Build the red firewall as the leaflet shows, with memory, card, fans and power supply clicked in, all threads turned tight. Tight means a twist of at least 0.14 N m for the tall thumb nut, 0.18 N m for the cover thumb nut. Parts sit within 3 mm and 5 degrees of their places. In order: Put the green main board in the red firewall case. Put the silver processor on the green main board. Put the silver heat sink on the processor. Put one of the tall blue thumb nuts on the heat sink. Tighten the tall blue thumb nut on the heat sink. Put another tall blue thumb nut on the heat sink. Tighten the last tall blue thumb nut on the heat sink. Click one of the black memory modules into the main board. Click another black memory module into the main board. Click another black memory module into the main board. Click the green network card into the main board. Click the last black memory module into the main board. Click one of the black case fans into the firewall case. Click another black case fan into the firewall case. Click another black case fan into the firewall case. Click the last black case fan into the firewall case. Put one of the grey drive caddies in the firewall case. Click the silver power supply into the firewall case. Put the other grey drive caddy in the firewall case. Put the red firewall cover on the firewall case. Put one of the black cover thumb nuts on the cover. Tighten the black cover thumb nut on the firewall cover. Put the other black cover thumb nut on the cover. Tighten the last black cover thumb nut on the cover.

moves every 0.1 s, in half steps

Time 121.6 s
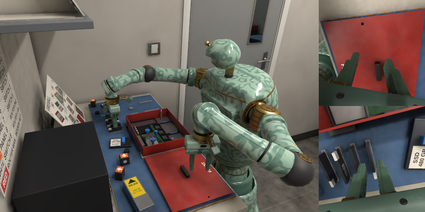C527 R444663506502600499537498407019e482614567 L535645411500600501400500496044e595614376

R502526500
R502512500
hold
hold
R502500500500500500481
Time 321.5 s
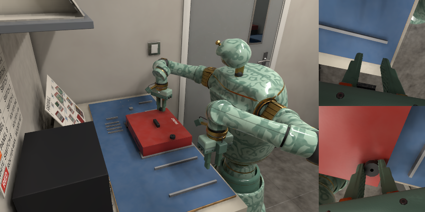C527 R503656538502600500428502569023e504614609 L547645415500600500592500539032e612600383

R502500500502612500500
R502500500502612500500
R502500500502612500500
R502500500502614500500
R502500500502614500500
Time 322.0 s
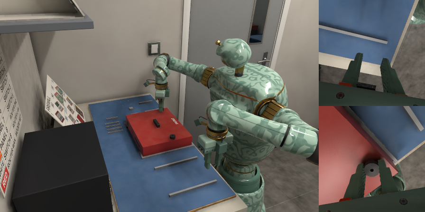C527 R503656538503600499525500597023e506607610 L547645415500600500592500539032e612600383

R502500500502614500500
R502500498502612500500
R502500498502612500500
R502500498504612500500
R502500498504614500500
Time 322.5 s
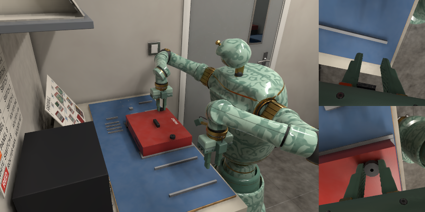C527 R503656538502600499597498526023e508600610 L547645415500600500592500539032e612600383

R502500498502614498500
R502500498500612498500
R502500498500612498500
R500500498500614498500
R500500498500614500500
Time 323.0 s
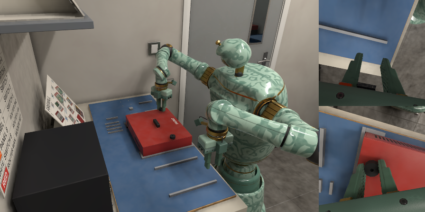C527 R503656538502600499569498428023e510593610 L548645415500600500592500539032e612600383

R500500498500614500500
R500500498500612500500
R500500498500612500500
R500500498500612500500e506482494
R500500498500614500500e500498498
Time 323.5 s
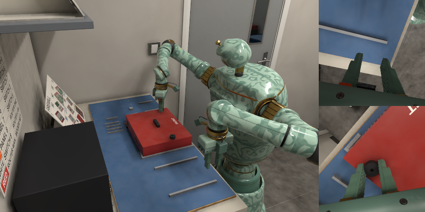C527 R503656538502600499471499404023e512586608 L547645415500600500592500539032e612600383

R500500500500614500500
R500500500502614500500
R500500500502606500500
R500500500500566500500
R500500500502524500500
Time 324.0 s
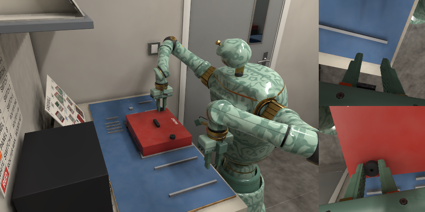C527 R503656538502600499410501456023e515581607 L547645415500600500592500539032e612600383

hold
hold
R500500500500452500510
R500498500500404498508
R500498500500388498500
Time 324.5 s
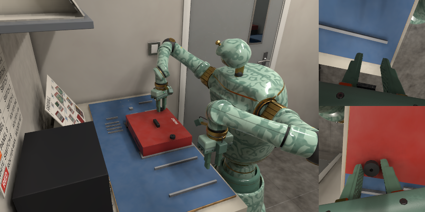C527 R503656538503600499438501422031e513584608 L547645415500600500592500539032e612600383

R502500500500386500500
R502500500500388500500
R502500500500388500500
R500500500498388500500
R500500500498386500500
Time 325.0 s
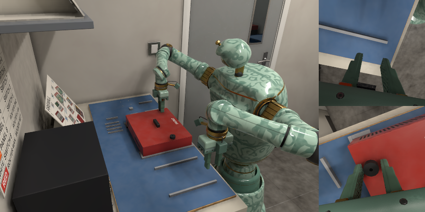C527 R503656538503600499537498407031e510593609 L547645415500600500592500539032e612600383

R502500502500388500500
R502498500500388500500
R500498500500388500500
R500500500500386500500
R502500500500386500500
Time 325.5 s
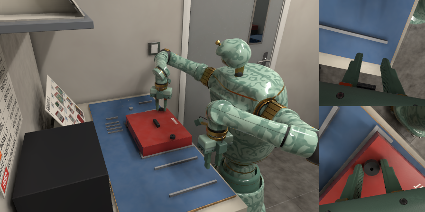C527 R503656538503600499599497487031e507600610 L547645415500600500592500539032e612600383

R502500500500388500500
R502500500500388500500
R502500502500388498500
R502500502500388498500
R500498500498388500500
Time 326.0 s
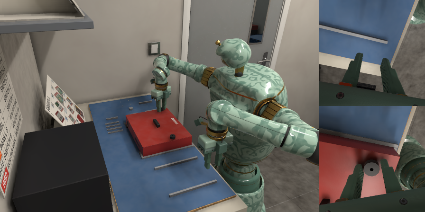C527 R503656538503600500560498580031e506607610 L547645415500600500592500539032e612600383

R500498500498388500500
R502500502500388500500
R502500500500388500500
R500500500498388500500
R500500500498388500500
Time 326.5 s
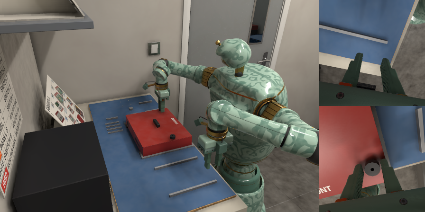C527 R503656538502600500461501592031e504615609 L547645415500600500592500539032e612600383

R500500502500386500500
R500500502500388500500
R500500500500388500500
R502500500500388500500e498516496
R502500500500386500500e500506502
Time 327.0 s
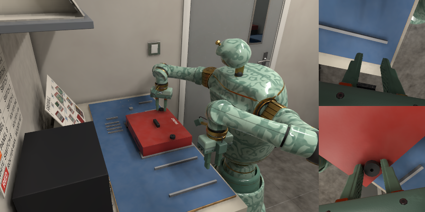C527 R503656538502600500401502511031e503622607 L547645415500600500592500539032e612600383

R500498500498388498500
R500498500500388498500e498518498
R500500500500388500500
R500500500500394500500
R502500500500434500500
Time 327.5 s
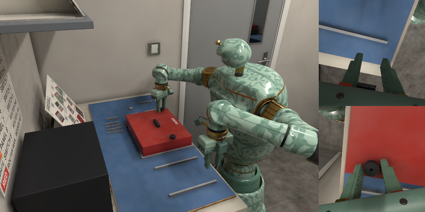C527 R503656538502600500437501423031e503626606 L547645415500600500592500539032e612600383

hold
R502498500500498500500
hold
R500500502500508500469
R500500502500548500500
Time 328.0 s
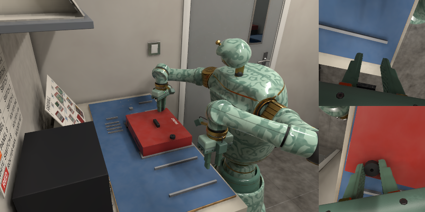C527 R503656538502600500435501424025e503627605 L547645415500600500592500539032e612600383

R500500500500592500500
R500500502500614500500
R500500502502616500500
R500500502502616500500
R502500502502616500500
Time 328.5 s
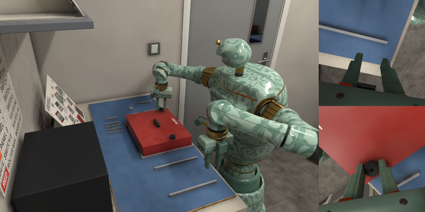C527 R503656538502600499402502518025e504619608 L547645415500600500592500539032e612600383

R502500502502616500500
R502500502502616500500
R502500502502616500500
R502500502504616500500
R502500500504616500500
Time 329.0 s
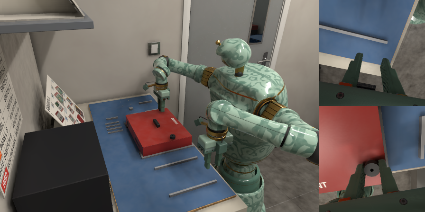C527 R503656538502600499470502595025e505611610 L547645415500600500592500539032e612600383

R504500500502616500500
R504500500502616500500
R504500500502614498500
R504500500502614498500
R504500498502614498500
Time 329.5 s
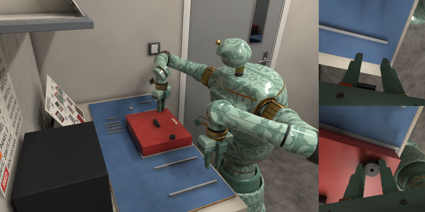C527 R503656538502600499570500571025e507604611 L547645415500600500592500539032e612600383

R502500498502616498500
R502500498502616498500
R502500498502616498500
R502500498502616498500
R502500498502614498500
